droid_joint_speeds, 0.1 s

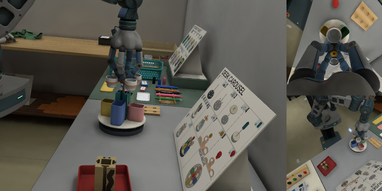R joints 33 -79 30 77 1 73 44, 510 231 204, 0 0 -100, 100 3 0, 16, tips 0 -18 156, 17 0 156, 0 18 157, -18 0 157. Torso joints 576. Camera 808 -699 470, -22 92 -33, 96 26 8

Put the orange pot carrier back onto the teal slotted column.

[0.23, -0.26, 0.16, -0.23, 0.00, 0.06, 0.02, 0.99, 0.000, 0.000, 0.000, 0.000, 0.000, 0.000, 0.000, 0.000, 0.000, 0.000, 0.000, 0.000, -0.016]
